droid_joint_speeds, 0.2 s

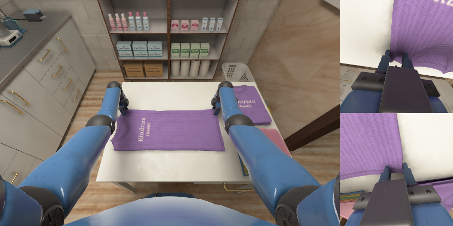R joints 9 47 32 0 -79 -99, 672 -310 832, 1 0 -100, 100 0 1, 36. L joints 9 47 32 0 -79 -99, 671 305 832, 1 0 -100, -100 0 -1, 36. Torso joints 706. Base. Head 0 55. Camera 103 0 1621, 57 0 -82, 0 -100 0

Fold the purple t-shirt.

[0.00, -0.04, 0.10, 0.01, 0.00, 0.00, 0.61, 0.00, -0.04, 0.11, 0.01, -0.01, 0.00, 0.62, 0.000, 0.000, 0.000, 0.00, 0.00, 0.00]
